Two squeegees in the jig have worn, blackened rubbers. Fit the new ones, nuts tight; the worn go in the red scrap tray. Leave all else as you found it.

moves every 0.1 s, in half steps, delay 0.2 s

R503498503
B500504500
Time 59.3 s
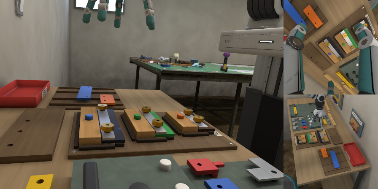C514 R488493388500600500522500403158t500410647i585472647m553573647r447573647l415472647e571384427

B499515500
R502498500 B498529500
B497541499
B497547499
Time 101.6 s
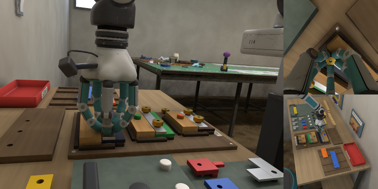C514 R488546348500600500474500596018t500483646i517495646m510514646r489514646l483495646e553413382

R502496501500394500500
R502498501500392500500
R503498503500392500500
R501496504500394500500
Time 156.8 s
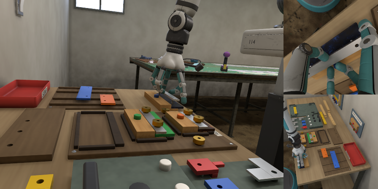C514 R528548439490599498404490476023t500480633i594470643m511515633r489515633l398467638e568390431

hold
hold
hold
hold
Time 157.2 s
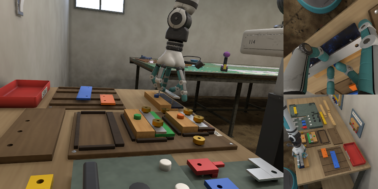C514 R528547439491600498403491476023t500480633i594470643m511515633r489515633l398467638e569389430

R481498515501500498500
R459496528501500496500
R440496541501500496500
R427496548501500496500
R418494554501500494500
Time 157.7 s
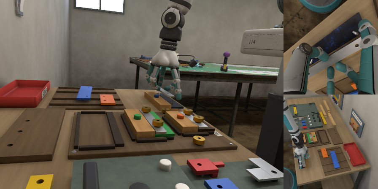C514 R520546444494600498403493476023t500480633i594470643m511515633r489515633l398466638e566392432

R415494557503500493500
R420496552503500495500
R433500545
R451508534501500498500
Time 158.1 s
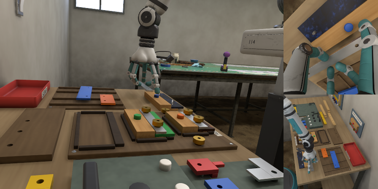C514 R502546456499600499403498476023t500480633i594470643m511515633r489515633l398466638e559400437

R467518524
R484532510
R497540503
R502534500
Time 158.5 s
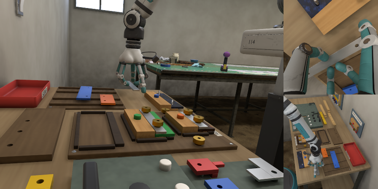C514 R494549461500600500403500476023t500480633i594470643m511515633r489515633l398466638e554405440

R502522500
R502514500
R501510498t500504497m501498500r499498499
R502508500t500501499m500499500r500499500
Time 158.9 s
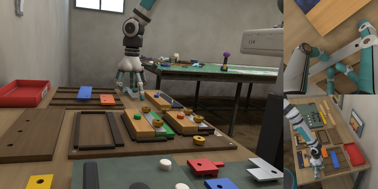C514 R494556462500600500403500476023t500480633i594469643m511515633r489515633l398466638e551411441

R504506499t500499500m500501500r500501500
hold
Rt500498500m501501499r499501499
R503502497t500498500m501501500r499501500
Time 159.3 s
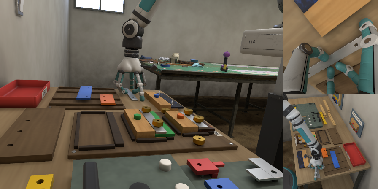C514 R494557462500600499403500476024t500479633i595469642m511516633r488516633l398466638e550412442

R503500497t500496500m502503500r498503500
Rt500494500i504499498m504506500r496506500l498499498
Ri506499496l493498494
Ri511497493
Ri516495487l492498493
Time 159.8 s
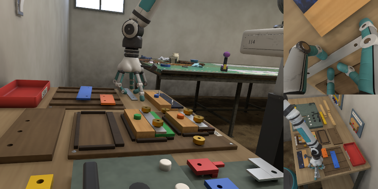C514 R494557462500600499403500476034t500474633i597468641m514520633r486520633l397466638e550412442

Ri515495488
Ri508497493
Ri502499498l498499498
R504496499t500501499
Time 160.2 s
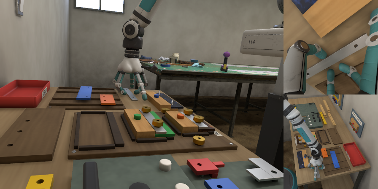C514 R494557461500600500403500476040t500472633i614463628m516522633r484522633l388464630e550412441

hold
R502498500
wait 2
R502492500
R502486500
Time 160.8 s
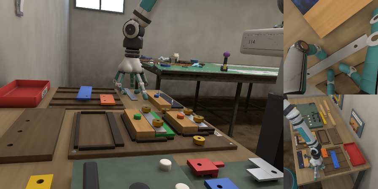C514 R494557461500600500403500476039t500473632i613463629m516522633r484522633l388463629e550411441

R502480500
R502474500
R502464500
R502456500
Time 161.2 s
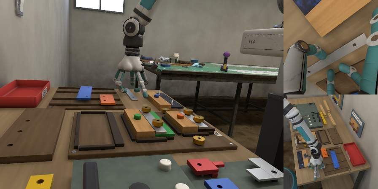C514 R494554461500600500403500476039t500473632i613463629m516522633r484522633l388463629e552409441

R502446500
R502440500
R502452500
R502472500
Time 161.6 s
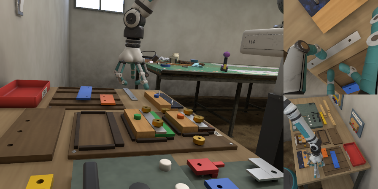C514 R494546461500600500403500476039t500473632i613463629m516522633r484522633l388463629e555404439

R502488500
R502494500
hold
hold
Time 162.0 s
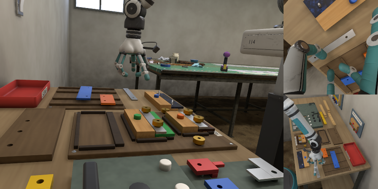C514 R494539461500600500403500476039t500473632i613463629m516522633r484522633l388463629e559400438

Rt500499501
Rt500488507m507509507r493509507
Rt500459513m524533514r476533514
Rt500433505m543559505r457559505
Rt500429490m546562489r455562489
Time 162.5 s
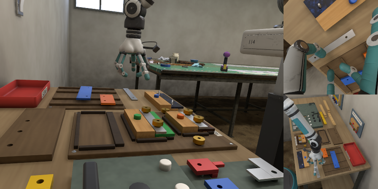C514 R494538461500600500403500476065t500458641i613463629m523532641r477532641l388463629e559400438

Rt500449482m532543482r468544482
Rm515521485r485521485l500500499
Rt500491493
Rm502503497
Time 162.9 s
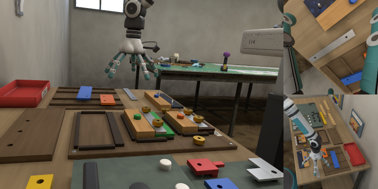C514 R494538461500600500403500476158t500385629i613463629m568593631r432593631l388463629e559400438

R503500497t500501501i498501501m499498502r501499501l501501501
R519502485t500501500i499500500m499499500
R537504473499500502500t500503502i496501503m497496504r503496504l504501504
R554508458499500504500t500501501i500500499m500500501r501499501l501500501
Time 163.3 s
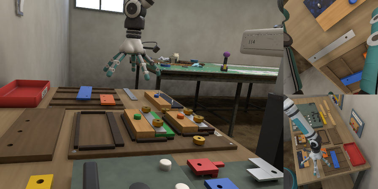C514 R495539460500600500403500476158t500384628i611464630m568594630r432594630l389464630e559399438

R566512447499500504500t500501501i499500500m500499500r500500499
R572512442499500504500t500504503i497501502m497496503r501498502l502501502
R574512439499502504500t500501501i499501501m501502498r500499500l499500499
R567512445499502504500m500501499
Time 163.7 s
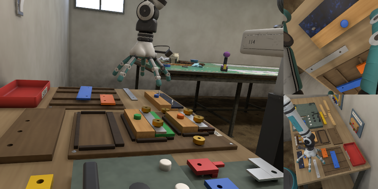C514 R508542449496600499403496476158t500386630i609464631m566591633r433592631l390464631e564394433

R557512454t500502501i495502503m498497502r503496503l502500501
R544512467499500502500t500501500i499500500m500499500r500501499l502500500
R532510478
R518504490t500499500
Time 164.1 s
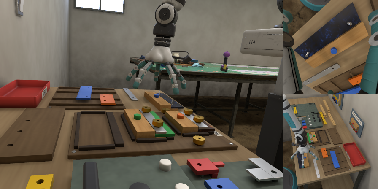C514 R519544440494600499403494476158t500388631i606466633m566590633r435590633l391465632e567391430

Rt500499500r499501499l499500500
hold
hold
hold
hold
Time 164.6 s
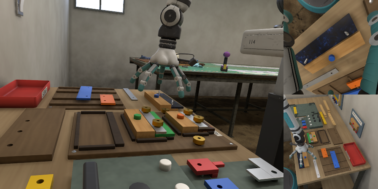C514 R522545437494600499403493477158t500387630i606465633m566591632r434591632l392465632e568390429

R500500502
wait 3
R504514501
R507528503
R505534503498498500500
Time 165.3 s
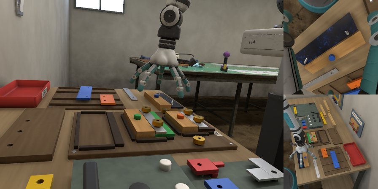C514 R522545438494600499403494477158t500387630i606465633m566591632r434591632l392465632e567390429

R503534503
R502530501
R502524501
R502512500
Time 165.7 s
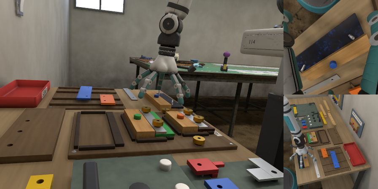C514 R523552438494600498403493476158t500387630i606465633m566591632r434591632l392465632e562395431

R502504500
hold
Rt500502502i498501501m498499501r501498501
Rt500505504i495502503m496496503r503495503l504501501
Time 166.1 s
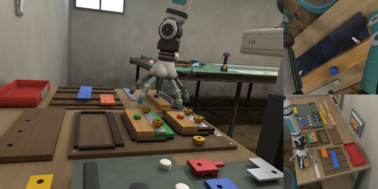C514 R523556438494600498403493476158t500387630i606465633m566591632r434591632l392465632e559397431

Rt500505504i495502503l507502504
Rt500505504i495502504m497496504r503496504l509503506
Rt500504504i495501504m497496504r503496504l500501500
Rt500504503i500500499m497496503l499500499
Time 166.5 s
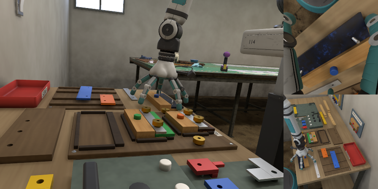C514 R523556438493600498403493476158t500392635i602467635m563587635r437586635l396466634e559397431

Rt500501500i497500501m499497501r501498501l501500500
Rt500502501i493502504m497495503r503496503l506501504
Rt500505502i488504507m494492505r506492505l511503507
Rt500507504i485505508m492490506r508490506l513504508
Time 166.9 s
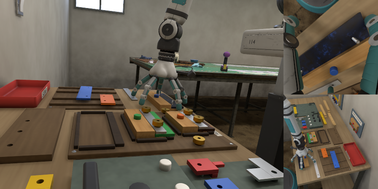C514 R523556438494600498403493476158t500396637i601467636m560583638r439583638l396466634e559397431

hold
Rm496495502r504495502
R502500501t500496498i498498501m507509495r494508495l506500503
R502498501t500495498i498498502r493510494l506500504
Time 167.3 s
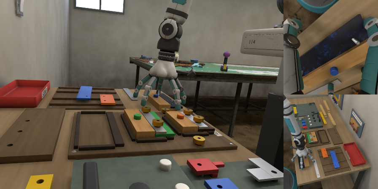C514 R523556438493600498403493476158t500402641i599470638m553573644r445575643l398468636e560397431

R502494501i498497502r492511494l507500505
R502490500i496499503r498503498l508500505
R502488500i495500503l508500505
R502484500i493500504r502498502l508501505
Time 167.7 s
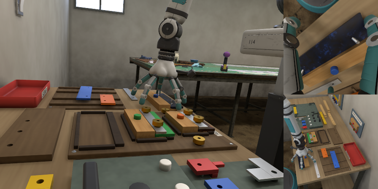C514 R523555438494600498403493476158t500397639i602467637m560583639r438586637l399468637e560396431

R502482501r501499501l509501504
R502480501i492501504l509501504
R500478500i491501505l509501504
R502476500i490501505l509501504
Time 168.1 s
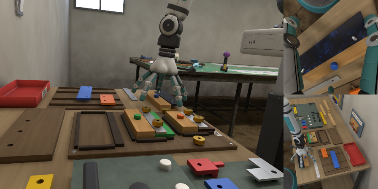C514 R523551438493600498403493476158t500397639i602467637m560583639r439584639l400468638e563394430

R502476500i489502505l510501505
R502484501i488502506
Ri488502506
Ri488502506l511501505
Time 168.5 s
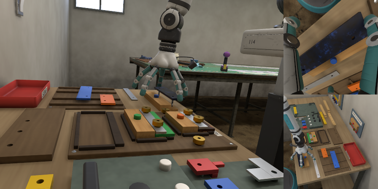C514 R523547438493600498403493476158t500397639i601468637m560583639r440583639l400468637e566391430

Ri487502506l512502506
R504498501i486502507
R517498502
R530500505i486502507l513501506
R532508507500502502500i486502507
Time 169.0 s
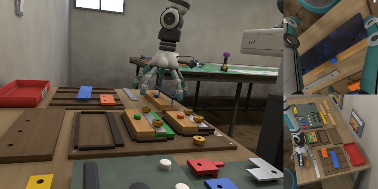C514 R523547438494600498403493476158t500397639i600468637m560583639r440583639l400468637e566391430

R528516506i485502507l514501507
R517526502
R506530501i485502507l515501507
R500526500i484502507
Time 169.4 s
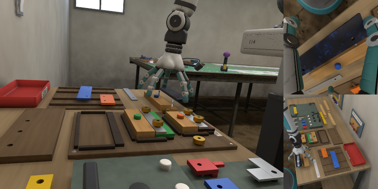C514 R529549439493600498403492476158t500397639i600468638m560583639r440583639l400468637e567391431

R502518501l516502507
R502512501
R502510501t500499499i486501507m501501499r499501499l515501507
Rt500495496i490500504m503504496r497504496l510500504
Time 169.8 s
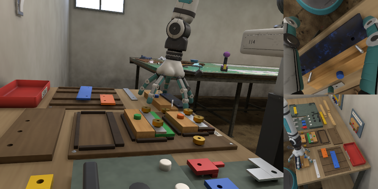C514 R529555439493600498403493476158t500397639i599468638m560583639r440583639l400468638e562395432

Rt500492493i495498502m505507494r495507494l505498502
R502498500t500489491i501496499m507510492r493509492l499496499
Rt500491492i505495497m507509493r493509493l495496497
Rt500494495i507496496l493496496
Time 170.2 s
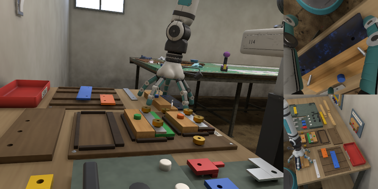C514 R529557439493600498403493476158t500391634i600467637m564588635r436588635l400467637e561396433

Ri508498495l492498495
Ri507500495l493500495
Ri505501496
hold
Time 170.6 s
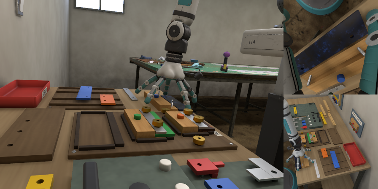C514 R529557439493600498403493476158t500384627i607462633m570595629r430596629l392462632e561396433

hold
R502486501l499500499
R502474501
R502464500
